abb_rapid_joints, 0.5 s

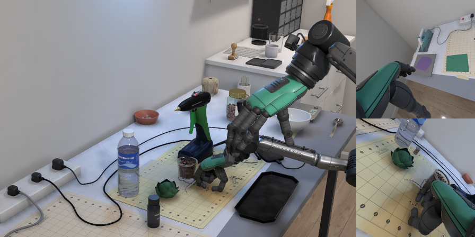R joints -8 34 38 101 26 -66 20, 392 -610 -2, 2 -3 -100, 74 -67 3, 7, tips 17 31 106, 18 63 108, 7 43 74, -10 40 66, -21 39 60. L joints 128 11 -79 88 -100 98 -105, 492 -70 412, 0 0 -100, -100 0 0, 96, tips 15 12 123, 21 -106 124, 4 -106 125, -13 -107 122, -28 -104 102. Torso joints 194. Camera 896 776 831, -26 -89 -38, -96 26 3
T_ROB_R: MoveAbsJ [-8.5,34.1,37.8,101.1,26.3,-65.5,20.3], vmax, fine, tool0;
T_ROB_R: g_MoveTo 6.9;
T_ROB_R: Set_thumb [17.4,31.3,106.1];
T_ROB_R: Set_index [17.7,63.0,107.6];
T_ROB_R: Set_middle [6.6,43.4,73.8];
T_ROB_R: Set_ring [-9.7,40.2,65.8];
T_ROB_R: Set_little [-21.3,39.0,59.8];
T_ROB_L: MoveAbsJ [127.8,11.3,-79.4,87.6,-100.2,98.1,-105.4], vmax, fine, tool0;
T_ROB_L: g_MoveTo 96.0;
T_ROB_L: Set_thumb [15.0,12.0,123.1];
T_ROB_L: Set_index [21.1,-105.7,124.2];
T_ROB_L: Set_middle [4.0,-106.2,125.3];
T_ROB_L: Set_ring [-12.6,-106.9,121.5];
T_ROB_L: Set_little [-28.2,-104.4,102.2];
Set_torso [194.1];

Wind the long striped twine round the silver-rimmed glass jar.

T_ROB_R: MoveAbsJ [-8.4,33.9,37.5,100.8,26.2,-65.2,20.2], vmax, fine, tool0;
T_ROB_R: g_MoveTo 0.0;
T_ROB_R: Set_thumb [17.3,36.3,106.0];
T_ROB_R: Set_index [18.2,55.4,108.4];
T_ROB_R: Set_middle [6.6,43.5,74.0];
T_ROB_R: Set_ring [-9.8,40.5,65.2];
T_ROB_R: Set_little [-20.9,39.3,59.1];
T_ROB_L: MoveAbsJ [127.9,11.2,-79.4,87.4,-100.2,98.1,-105.4], vmax, fine, tool0;
